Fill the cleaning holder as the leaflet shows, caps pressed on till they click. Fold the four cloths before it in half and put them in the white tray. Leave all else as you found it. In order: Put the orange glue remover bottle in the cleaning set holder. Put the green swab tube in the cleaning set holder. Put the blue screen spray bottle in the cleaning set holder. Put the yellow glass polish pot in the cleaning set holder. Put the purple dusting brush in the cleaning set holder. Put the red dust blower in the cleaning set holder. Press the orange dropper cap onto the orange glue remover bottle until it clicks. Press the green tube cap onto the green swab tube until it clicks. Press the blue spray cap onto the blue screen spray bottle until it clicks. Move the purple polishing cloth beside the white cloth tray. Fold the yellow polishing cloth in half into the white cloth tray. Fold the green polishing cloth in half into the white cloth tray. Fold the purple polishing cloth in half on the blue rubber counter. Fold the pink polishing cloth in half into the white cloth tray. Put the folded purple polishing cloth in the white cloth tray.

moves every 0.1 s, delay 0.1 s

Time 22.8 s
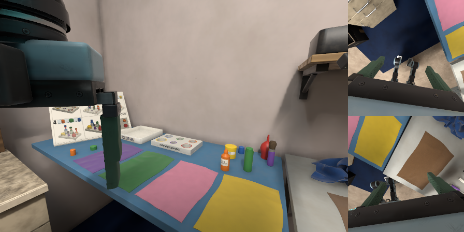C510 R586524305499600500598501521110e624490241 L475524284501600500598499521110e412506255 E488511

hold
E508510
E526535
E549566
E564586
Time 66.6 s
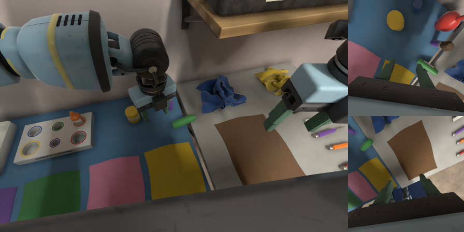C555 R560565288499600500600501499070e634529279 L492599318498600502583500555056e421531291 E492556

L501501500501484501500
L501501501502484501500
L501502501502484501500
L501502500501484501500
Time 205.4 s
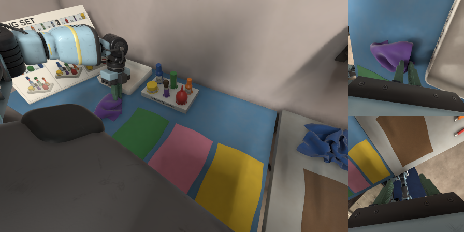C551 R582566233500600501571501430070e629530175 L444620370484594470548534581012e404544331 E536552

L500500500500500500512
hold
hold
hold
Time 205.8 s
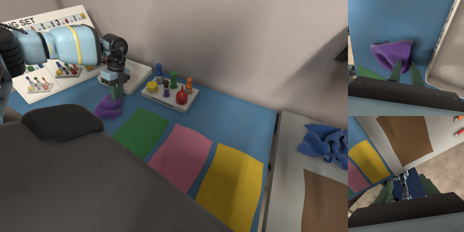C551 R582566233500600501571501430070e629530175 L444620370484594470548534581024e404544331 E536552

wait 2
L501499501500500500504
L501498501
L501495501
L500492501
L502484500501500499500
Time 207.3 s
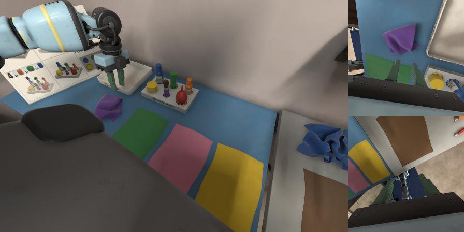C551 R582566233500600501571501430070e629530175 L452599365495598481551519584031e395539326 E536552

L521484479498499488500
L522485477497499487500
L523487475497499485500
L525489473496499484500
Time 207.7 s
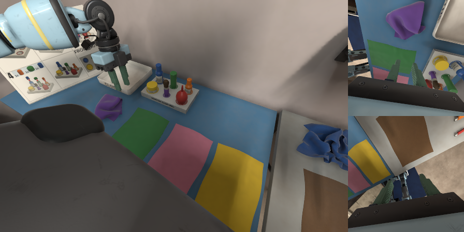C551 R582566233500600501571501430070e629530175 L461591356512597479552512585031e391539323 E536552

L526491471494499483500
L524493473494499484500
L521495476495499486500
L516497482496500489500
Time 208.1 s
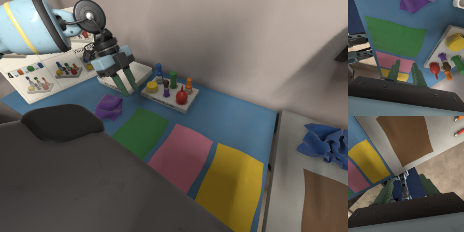C551 R582566233500600501571501430070e629530175 L472587343535590473553505585031e386540318 E536552

L510498488497500492500
L505499494
L502500498
L501500499
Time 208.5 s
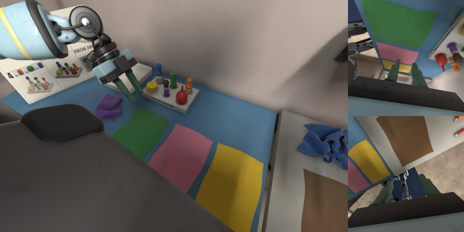C551 R582566233500600501571501430070e629530175 L476586338545584470553503585031e384541316 E536552

hold
hold
L500500500500500499500
L503499499499500498500
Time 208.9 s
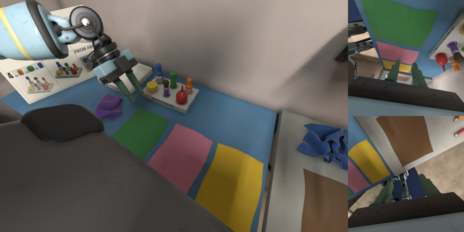C551 R582566233500600501571501430070e629530175 L477586337545584469553503585031e384541316 E536552

L509497497498499497500
L515493496497497496500
L521490495496496494500
L526487492494496492500
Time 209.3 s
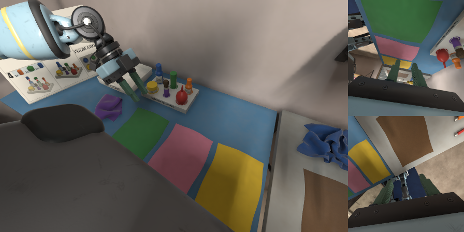C551 R582566233500600501571501430070e629530175 L481584336550580468550503586031e385541317 E536552

L531483490492495490500
L535479489490493488500
L538475489488492487500e509497509
L541471488485491487500e511496511
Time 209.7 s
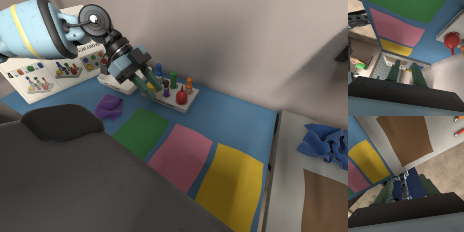C551 R582566234500600501571501430070e629530175 L495576331565567463543508590031e388541320 E536552

L543467487483489487500e512497511
L543465487480488487500e513498511
L543462489477488487500
L542461492475487487500
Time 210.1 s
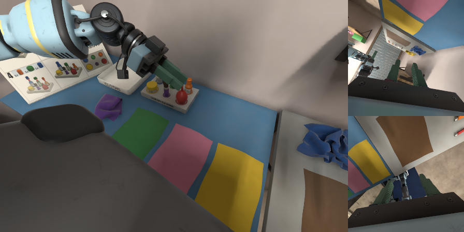C551 R582566233500600501571501430070e629530175 L514561326581542460532526591031e394539325 E536552

L540462494472486489500
L539463497469485491500
L537466500467485493500
L534471504466485495500
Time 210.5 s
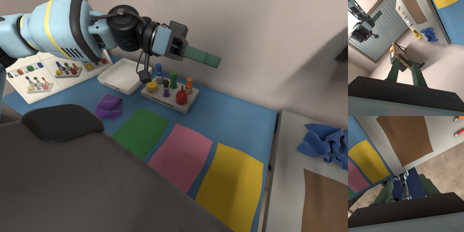C551 R582566233500600501571501430070e629530175 L531545324593513466519560577031e402539330 E536552

L532478507465485497500
L530485508464484499500
L527494508463484502500
L524503507464485505500e522502509
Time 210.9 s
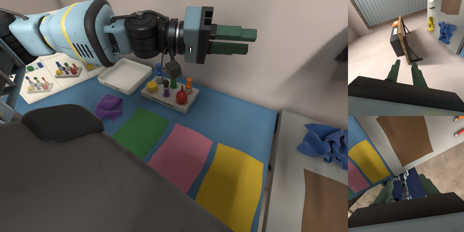C551 R582566233500600501571501430070e629530175 L545536326599498486507592538031e412540335 E536552

L522511505465485507500
L519520503466486510500
L515525500467486512500
L510530495469487513500e523505505
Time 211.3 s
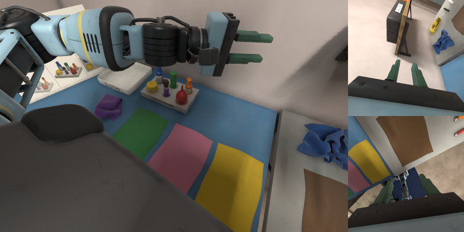C551 R582566233500600501571501430070e629530175 L554543328599510507491599486031e422540339 E536552

L506534490471488515500e521508505
L502535487474488516500e522506504
L499535484477489517500e520504504
L495534482479490517500e518503503
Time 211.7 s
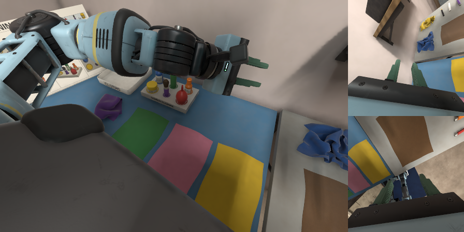C551 R582566233500600501571501430070e629530175 L556557323592537515477580445031e431543341 E536552

L491533481482491517500e517503502
L489528480485492516500e515503502
L488526480487494515500e517503500
L488523482489495514500e514503500
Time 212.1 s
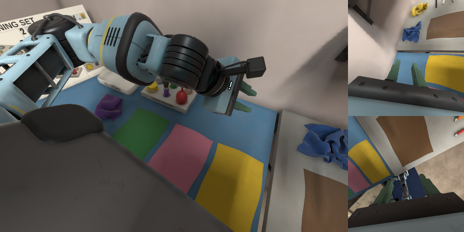C551 R582566233500600501571501430070e629530175 L551571315578562513469556423031e439544342 E536552

L488518484492496513500e513502500
L489514486493496511500e511502500
L490511489495497509500e508501500
L492508492496498507500e506501500
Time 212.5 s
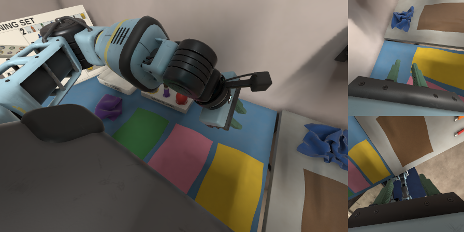C551 R582566233500600501571501430070e629530175 L546579308564576509465540415031e444546342 E536552

L495505495
L498502498499500502500
L499501499500500501500
L500500500
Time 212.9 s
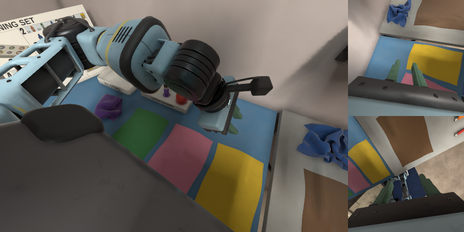C551 R582566233500600501571501430070e629530175 L544580306560580508464536414031e446546342 E536552

hold
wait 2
R500500501500498500500 L500501500500500501500
R499501502500496500497 L499501499500500502500
R499501504500493500500 L498502497499500504500
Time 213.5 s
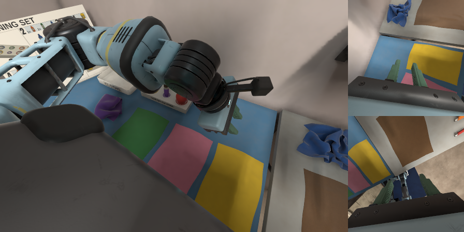C551 R582566234500600501572501431070e629530175 L544581306559580508464536414031e446546342 E536552

R498502505500489500495 L497504496499500506500
R497503507500485500500 L496506495499500508500
R497504509500483500496 L495506494499500509500
R497505510500482500500 L495506494498500509500
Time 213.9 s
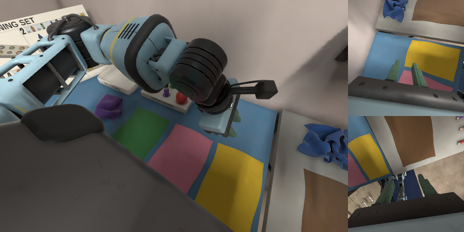C551 R581567236500600501582501443063e629531178 L543582305552585507461531413031e449544342 E536552

R496505510500481500496 L495507493498500509500
R496505510500481500500 L495507493499500510500
R496506510500482499497 L495507493499500510500
R496507509500483499500 L495508494499500509500
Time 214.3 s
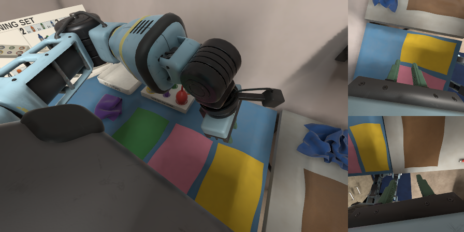C551 R579569240499600501595501468055e630533184 L541585302540591505457524413031e455543342 E536552

R496508509500483500496e499502511 L495508494499500509500
R496508510500483500500 L495507494499500508500
R496508510500484500497 L496507494498500508500
R496509510500485500500 L495508495498500508500
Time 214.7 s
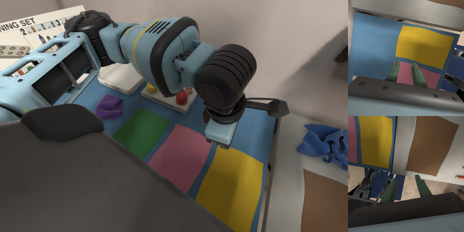C551 R578573245500600501600500494048e630535190 L539589299528596504454517413031e460543341 E536552

R496508510500485500500 L496507495499500507500
R495509509500485500500 L496508495499500507500
R495510509500485500495 L496508495499500507500
R496510509500486500500 L497507495499500506500
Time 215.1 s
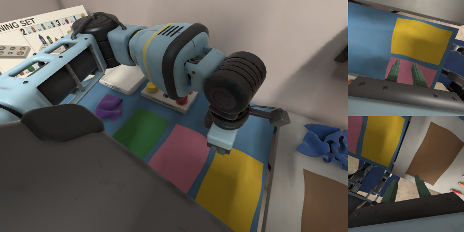C551 R576577249500600500599500517045e629537195 L537592297516599502453510412031e464543340 E536552

R496510509500487500500 L497507496499500505500
R496511509500487500500 L497508496499500505500
R495511510500487500496 L497508496500500505500
R495511509500488500500 L498508496500500504500
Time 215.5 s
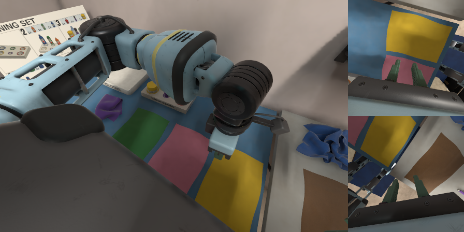C551 R574581253499600500593501537040e629541200 L535595295508600501452504412031e467544339 E536552

R496512509500488499500 L498508496499500504500
R496512509500489499500 L498508497499500503500
R495512509500489500496e498503509 L498508497500500502500
R495512509500489500500 L498508497500500502500
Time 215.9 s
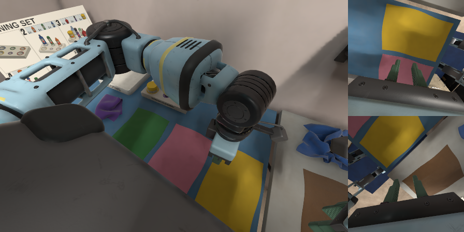C551 R572587257500600500585500553036e627544205 L534599294502600500452501412031e470546338 E536552

R495512509500490500500 L499508497
R495513509500491500500 L500508498
R495513509500491500500 L500509498
R495513509501491500500 L500509497e501501500
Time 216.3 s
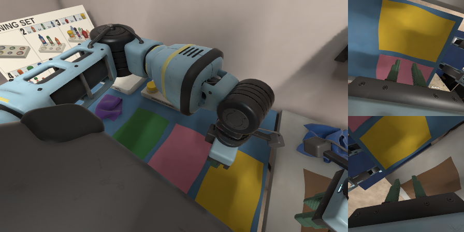C551 R570592261500600499575500566032e626546209 L534602293500600500452500412031e471548338 E536552

R495513509501492500500 L500508497
R495513508500492500500 L500508498
R495513509500492500497 L500509498
R495514509500493500500 L501510498
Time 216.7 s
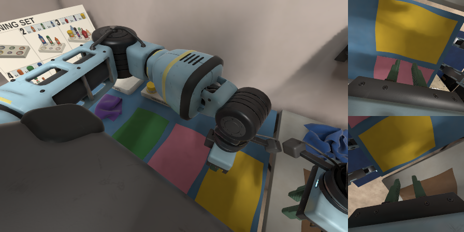C551 R568597264500600500566500575032e624549213 L534606291500600500452500412031e471549338 E536552

R495514508500494500500 L501510497
R495514508500494500500 L501510497
R495515509500494500500 L501510498
R494517509500495500500 L502510498
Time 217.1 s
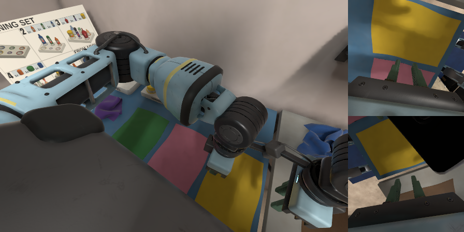C551 R566604268500600500558500582029e623553216 L534610290500600500452500412031e472551337 E536552

R494518509501495500500 L502510498
R494519508501495500500 L502510497
R495519507500496500500 L502510498
R496516506500497500500 L502509499
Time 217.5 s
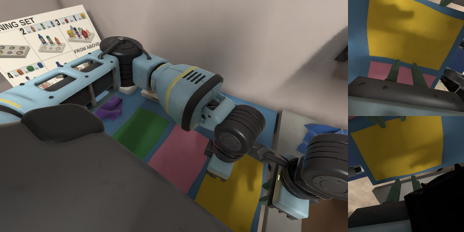C551 R563612272500600500551500586029e620557220 L535614289500600500452500412031e473554336 E536552

R497513505500498500500 L501507499
R498508504 L501504499
R498505502500499500500 L501503500
hold
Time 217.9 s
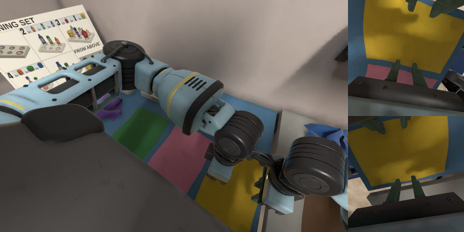C551 R562617274500600500548500588029e618560222 L536618289500600500452500412031e474556336 E536552

hold
hold
R500501500 L500501500
R500503500 L500503499
R499507499 L499506499
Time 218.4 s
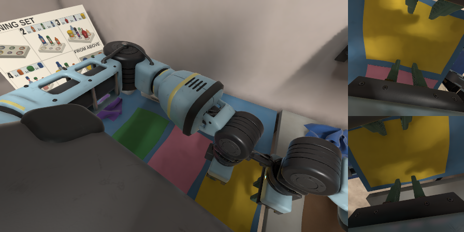C551 R561618274500600500548500588029e618561222 L536618289500600500452500412031e474556336 E536552

R499509498e500502499 L499509499
R499511498e500502499 L500510499
R499511498 L500510499
R499509498 L500509500
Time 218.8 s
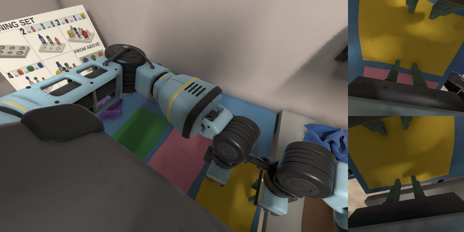C551 R561622274500600500548500588029e618562222 L536622288500600500452500412031e474558335 E536552

R500506499 L500507500
R500505500 L500505500
R500504500 L500503500
R500503500 L500502500
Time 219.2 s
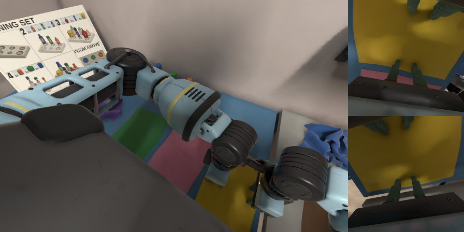C551 R561625273500600500548500588029e618563222 L536625288500600500452500412031e474560335 E536552

L500502500500500500497
hold
hold
hold
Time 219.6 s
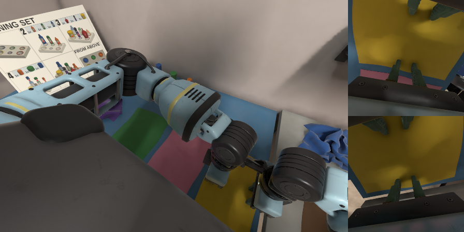C551 R561626273500600500548500588029e617564222 L536625288500600500452500412028e474560335 E536552

hold
hold
R500501500
R500502500
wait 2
R500501501500500500494 L500502500500500500495
hold
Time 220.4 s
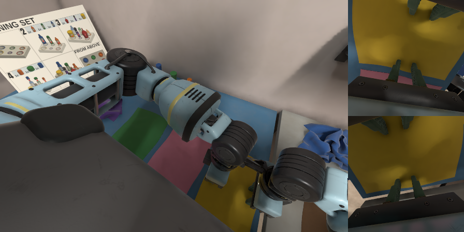C551 R561626273500600500548500588029e617564222 L536625288500600500452500412028e474560335 E536552

hold
hold
R500501500500500500495 L500502500500500500494
hold
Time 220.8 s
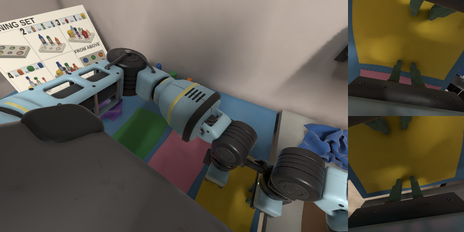C551 R561626273500600500548500588018e617564222 L536625288500600500452500412019e474560335 E536552

hold
hold
R501501501501500500495 L500502500500500500495
hold
hold
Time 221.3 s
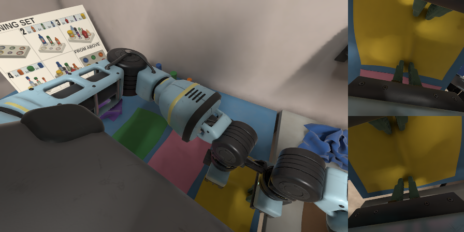C551 R561626273500600500548500588013e618564222 L536625288500600500452500412014e474560335 E536552

hold
R500501500500500500496 L500502500500500500495
hold
L500502501
hold
R501501501500500500497 L500502501500500500497
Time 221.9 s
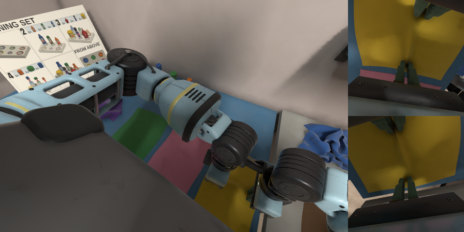C551 R561626273500600500548500588009e618564222 L536625288500600500452500412008e474560335 E536552

hold
R500501501500500500504 L500502501500500500505
hold
R500501500500500500495 L500502501500500501495
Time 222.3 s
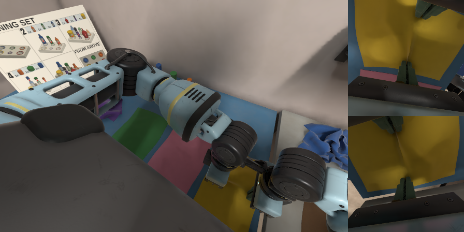C551 R561626273500600500548500588004e617564222 L536625288501600500452500412004e474560335 E536552

R500501500
hold
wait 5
R501499500
R501497500
